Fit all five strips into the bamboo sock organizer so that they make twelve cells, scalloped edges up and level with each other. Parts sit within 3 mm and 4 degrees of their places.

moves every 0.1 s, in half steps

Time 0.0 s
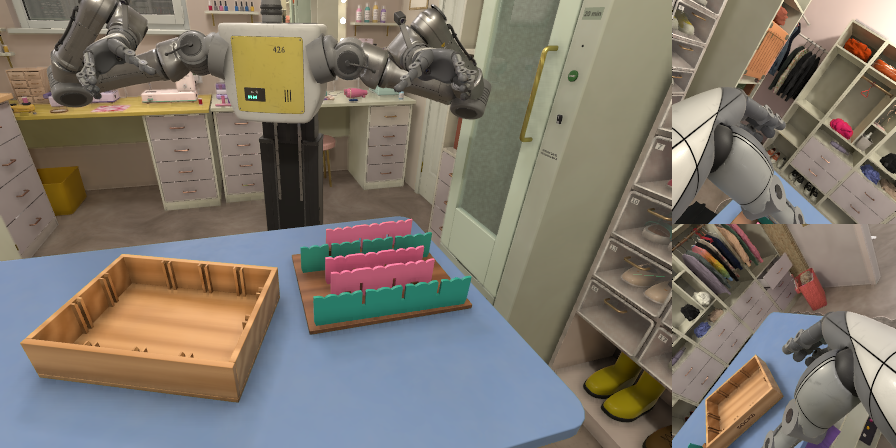C529 R380524461568542440428520433104t509490633i525612635m507613635r489613631e297542538 L541522433461533414411510544104t509510633i525388635m506387635r489387631e598546537

R499498502 L499498502
hold
Lr500511501
Lr499545493
Li501500500r499563468
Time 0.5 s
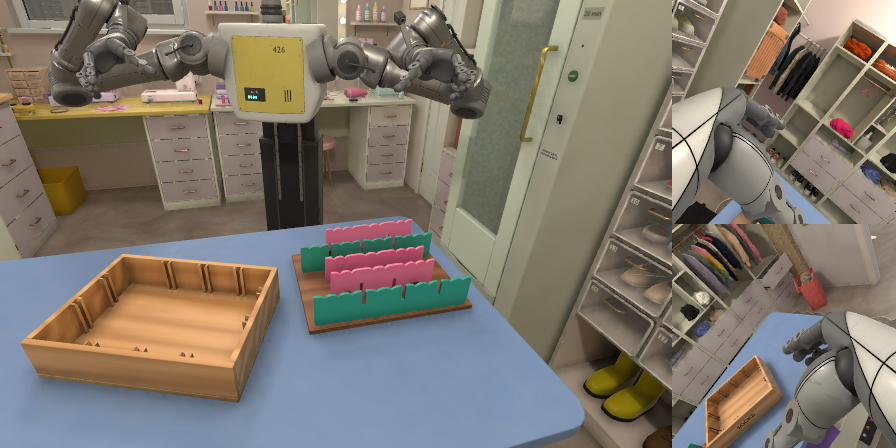C529 R380524461568542440428520433104t509490633i525612635m507613635r489613631e297542538 L541522433461533414411510544104t509510633i525388635m506387635r488419629e598546537

Lr500553443
Lr500524450
Lr501504473
hold
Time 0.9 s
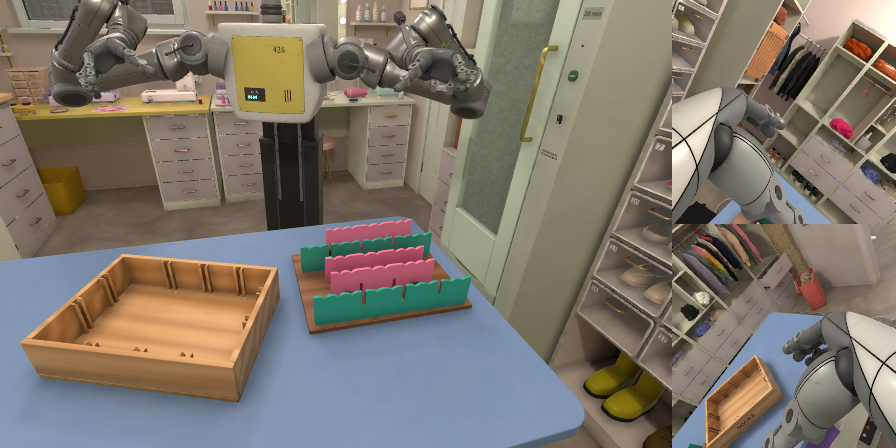C529 R380524461568542440428520433104t509490633i525612635m507613635r489613631e297542538 L541522433461533414411510544104t509510633i526388635m506387635r488457572e598546537

hold
B502495500
B509483500
B516469500
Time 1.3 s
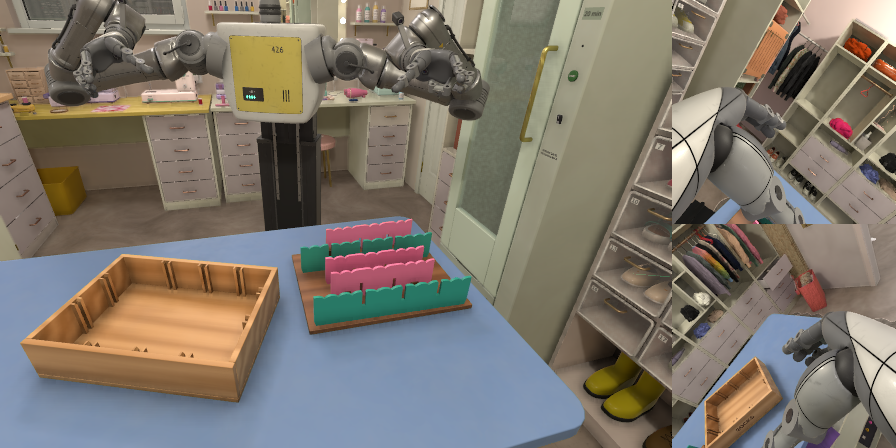C529 R378524460567543440428519433104t509490633i525612635m507613635r489613631e294542537 L539522432461533414411509544104t509510633i526388635m506387635r489457572e595546536

B521460500
B521460499
B517468499
R512494508 L512500508 B509482500
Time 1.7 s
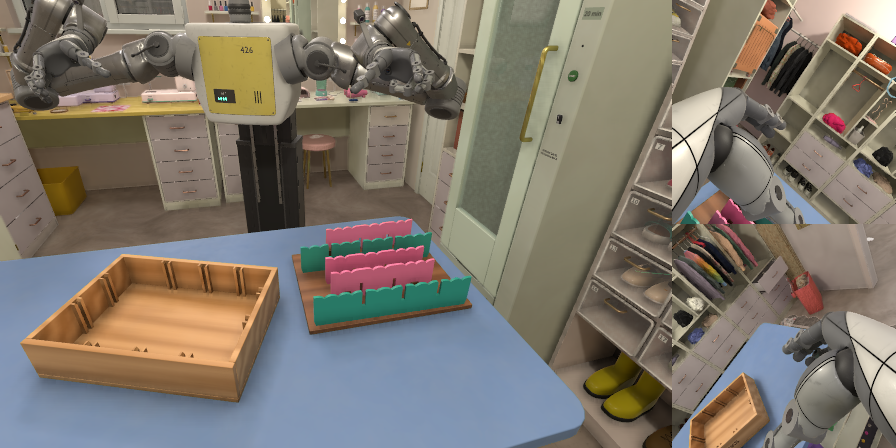C529 R357525453568542440428521434104t509490633i525612635m507613635r489613631e278542532 L518522425461534414411510544104t509510633i526388635m506387635r489457572e579546529

hold
hold
hold
hold
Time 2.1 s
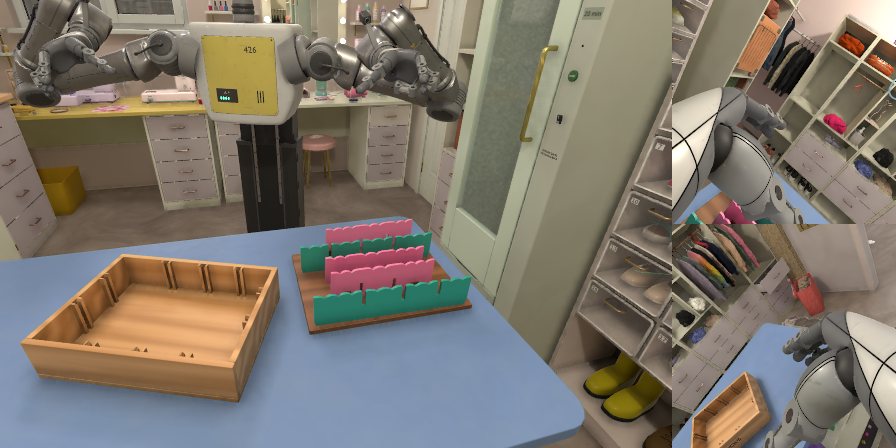C529 R361524454567542440428520433104t509490633i525612635m507613635r489613631e277542531 L522522426461533414411509544104t509510633i526388635m506387635r489457572e578547530

hold
hold
hold
hold
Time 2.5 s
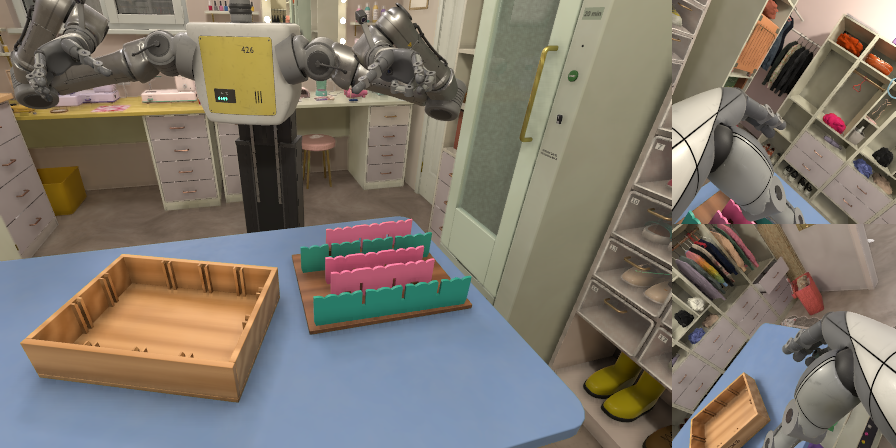C529 R359525453568542440428520434104t509490633i525612635m507613635r489613631e276542531 L520522426461533414411510544104t509510633i526388635m506387635r489457572e578546529

hold
hold
L495506487503494504500t501496501i500503501m500502500
L491512472508484506500t501492501i500507501m500506500
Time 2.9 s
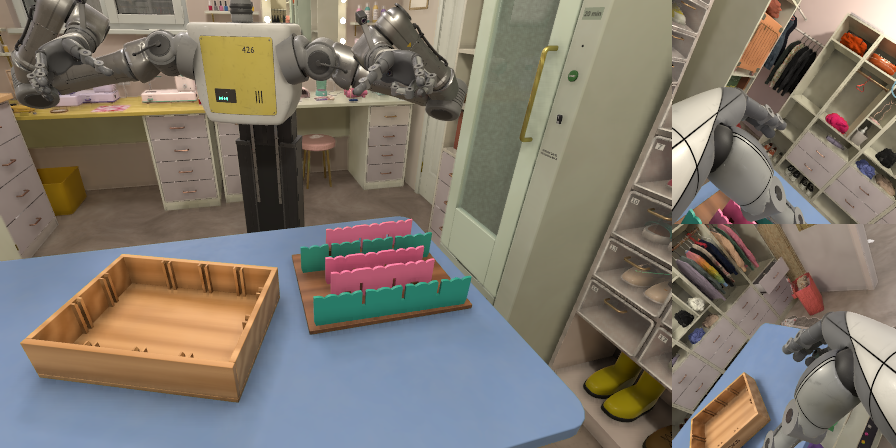C529 R360524454568542440428520434104t509490633i525612635m507613635r489613631e276542531 L520523424463534414409507542102t509508634i526389635m506389635r489457572e577546528

L488516464521474508500t502490500i500510500m500509500
L488516465531466508500t502490500i500510500m500510500e487400383
L490514471536460508500t502490500i500509499m500511500e477406376
L493512477538458509500t502490500i500509500m500511500e461430377
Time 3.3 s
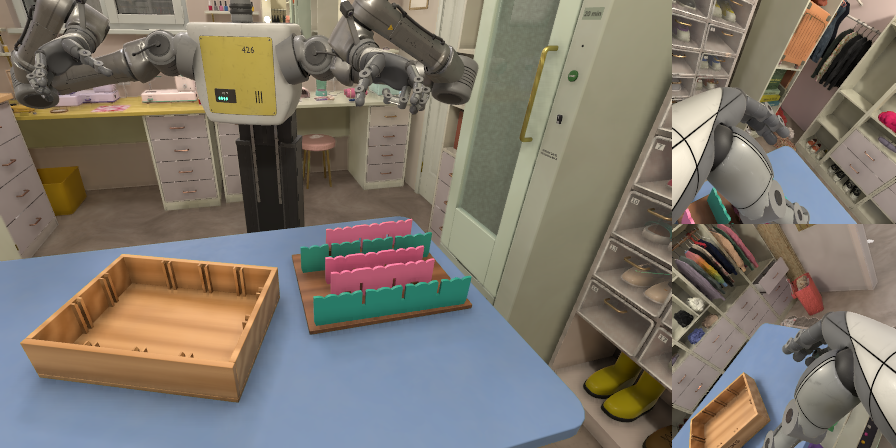C529 R360525453567542440428520434104t509490633i525612635m507613635r489613631e277542531 L519528416482550415402495518076t511494634i526403635m506402635r489457572e575530506

L490514480539462512500t502490500i500510500m500511500e458440392
Re500504500 L488516479539466512500t502490500i500510500m500511500e462404418
L492518481537468511500t502490500i500511500m500511500e462378440
L494520484538466513500t502490500i500511500m500511500e462382453
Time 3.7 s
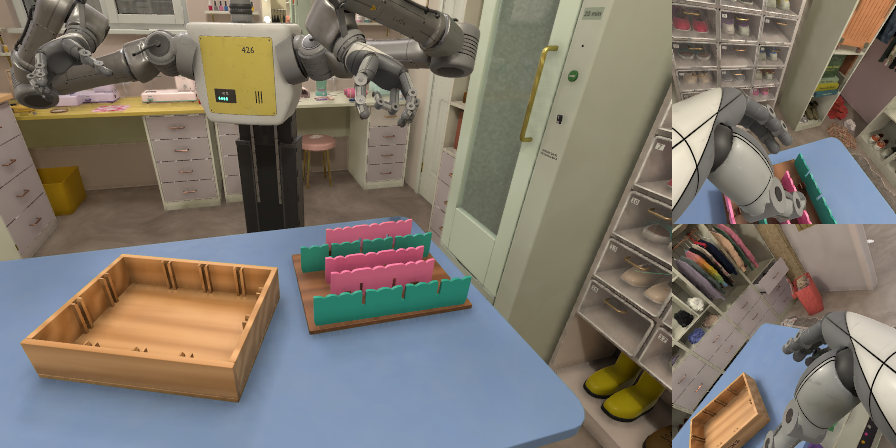C529 R360525454567542440428520434104t509490633i525612635m507613635r489613631e277542531 L518533412497570429402485489049t513482634i526416636m506416635r489457572e566511488

L496524485541464517500t501491500i500511500m500511500e454408452
L497528483542462520500t501491500i500511500m500510500e452432451
L497534483543462522500t501491500i500511500m500510500e451452450
L496538485540462523500t501491500i500506500m500505500e454472452
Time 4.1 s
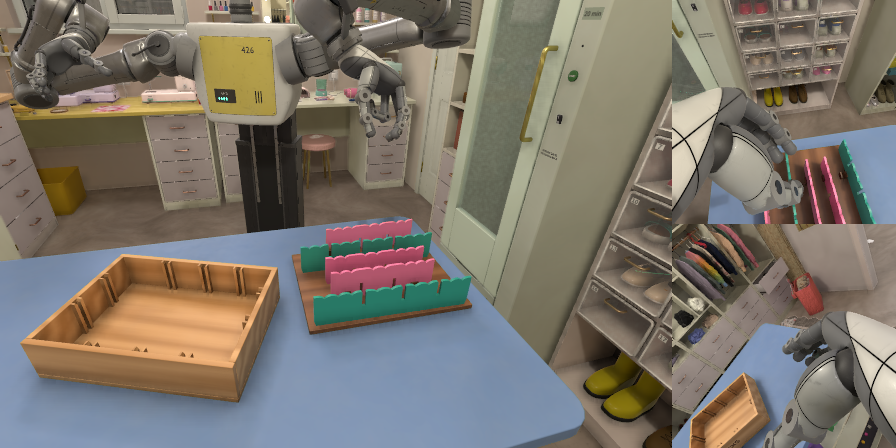C529 R359525454568542440428520434104t509490633i525612635m507613635r489613631e277542531 L517540409502588453412479457025t515471634i526430636m506429635r489457572e557496478

L497540488539460525500t501492500i500506500m500505500e459488456
L501542489538460527500t500497500m500504500e462500458
L500542491536460528500i500501500m500501500e467510462
L502544492533462529500t500493498i499505498m500504498r501500499e472516467
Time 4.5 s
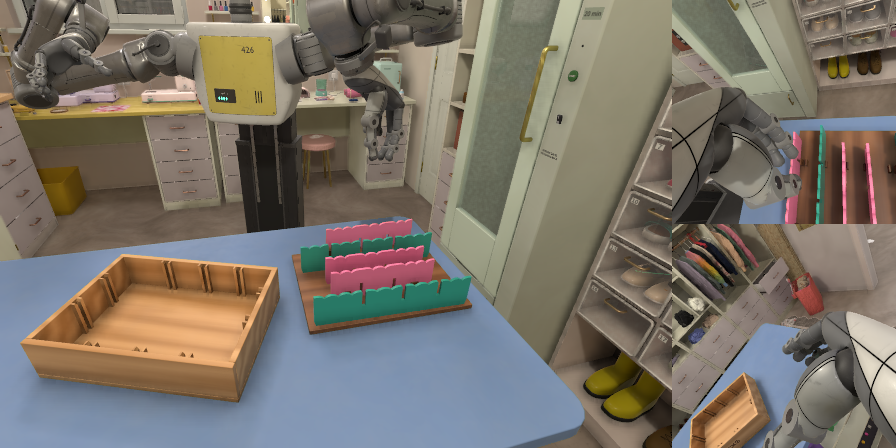C529 R359525454568542440428520434104t509490633i525612635m507613635r489613631e277542531 L517550408495597478433480428016t516466634i526434636m506433635r489457572e549495470

L503546495532460531500t500499500i500501500m500501500r501500500e476524471
L503548495528460533500t500498500i500502500m500502500e479520475
L504550497526458534500t500492498i499504499m500504499r500500497e482516478
L504546497523458535500t500501500i500499500m501500500r499500500e486520482
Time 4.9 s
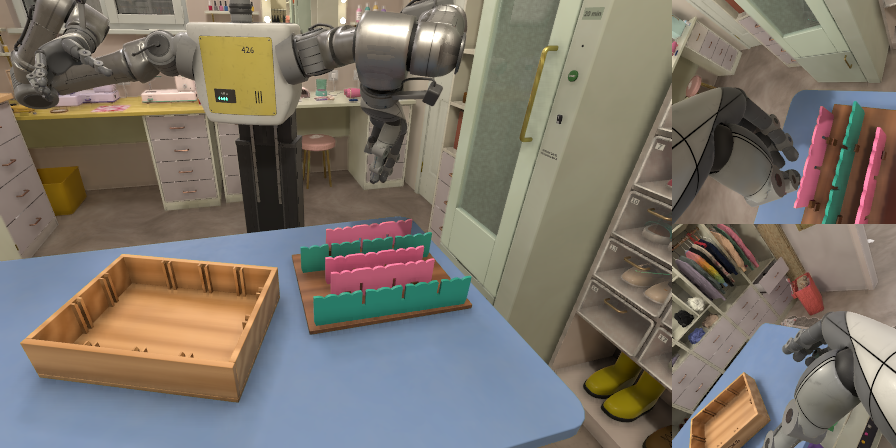C529 R360525454568542440428520434104t509490633i525612635m507613635r489613631e276542531 L516560407475597495463485408006t517459633i525438635m506437634r490457570e545498465

L504546500520458536500t499503501r500500501
L504548500517458539500i501496501
L505550503516456541500
L505550504513456542500
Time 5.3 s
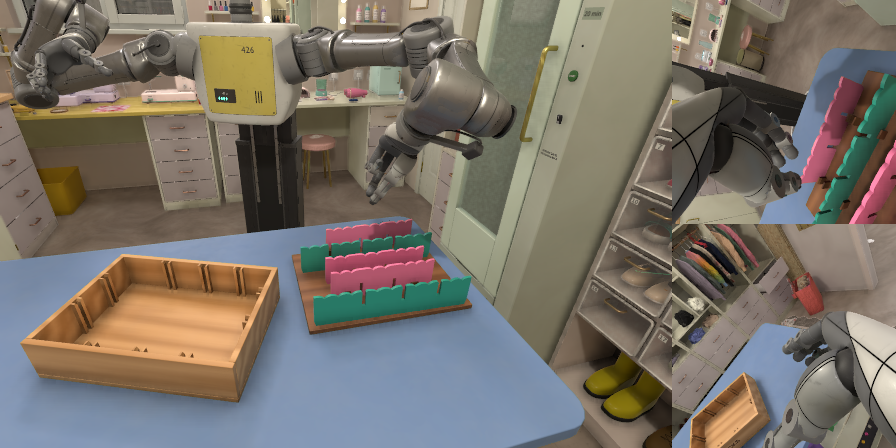C529 R360525454568542440428520434104t509490633i525612635m507613635r489613631e276542531 L516570406451587496496493400014t516465634i526435635m507435635r490457572e547509465

L505550504510458540500
L504554506505462536500
L502556505503470530500
L499544506500482518500
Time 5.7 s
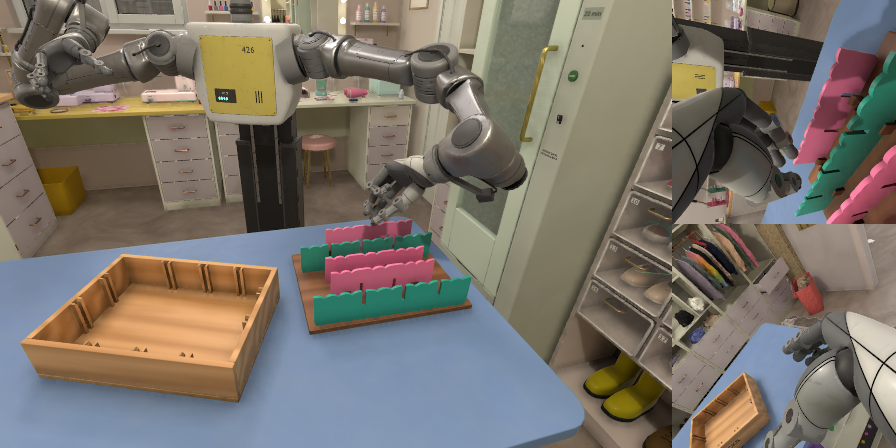C529 R360524454568542440428520434104t509490633i525612635m507613635r489613631e276542531 L517581406434574485522500402014t516465634i526434635m507434635r490457572e552522469

L498530504499494506500
hold
L496504505
L498498504
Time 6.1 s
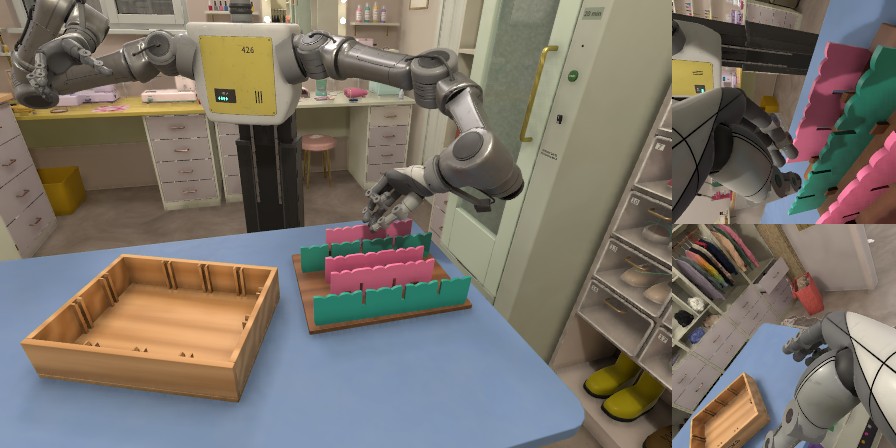C529 R360525454568542440428520434104t509490633i525612635m507613635r489613631e277542531 L516583406434573484523500403014t516465634i526434635m507434635r490457572e553525470

hold
hold
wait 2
L497496505
hold
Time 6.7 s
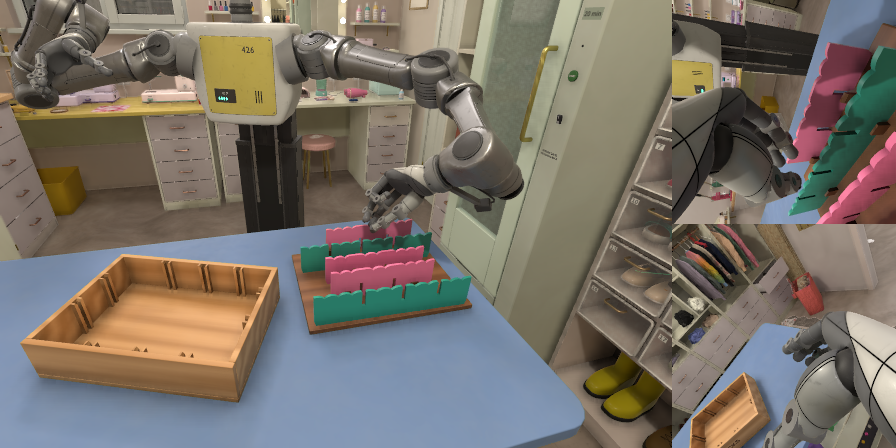C529 R360525454568542440428520434104t509490633i525612635m507613635r489613631e277542531 L516583406434573484523500403014t516465634i526434635m507434635r490457572e553524470

L497496505
hold
L499498502
hold
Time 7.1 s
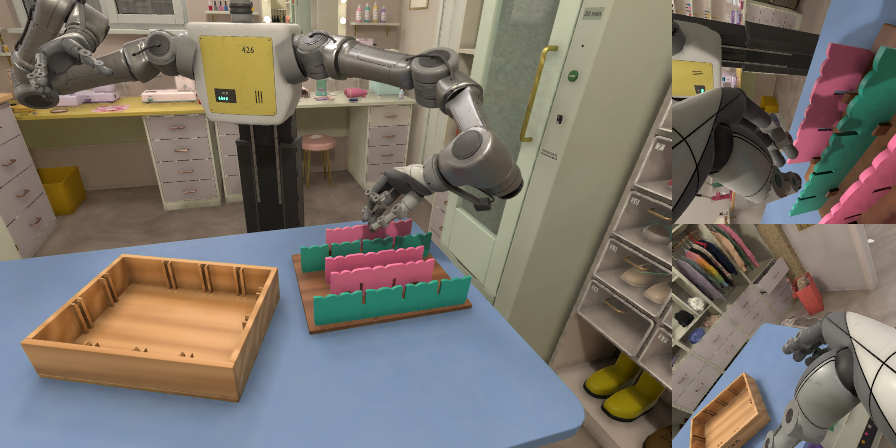C529 R360525454568542440428520434104t509490633i525612635m507613635r489613631e277542531 L516583406434573484523500403014t516465634i526434635m507434635r490457572e553524470

L499506502
L499520502
L499532502
L499536502
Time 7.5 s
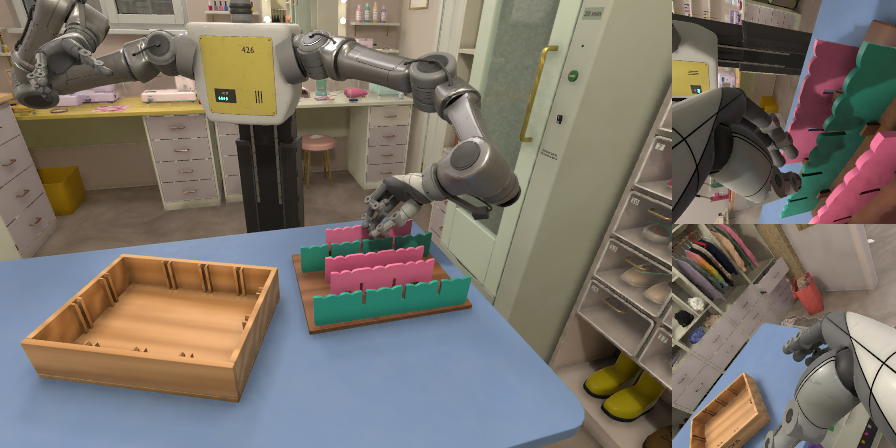C529 R360525454568542440428520434104t509490633i525612635m507613635r489613631e277542531 L516588406434573484523500403014t516465634i526434635m507434635r490457572e552527470

L501536503
L498534504
L498528504
L499520502
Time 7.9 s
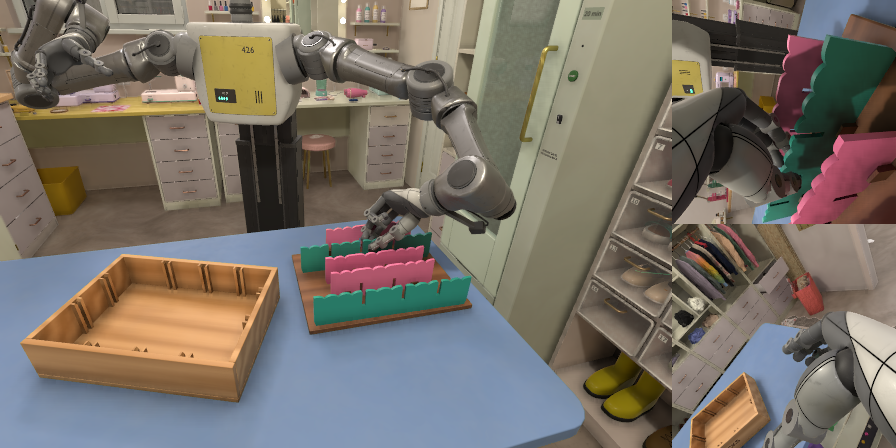C529 R360525454568542440428520434104t509490633i525612635m507613635r489613631e277542531 L516595406434573484523500403014t516465634i526434635m507434635r490457572e551531469

L499512502
L498504504
hold
hold
Lt500499500
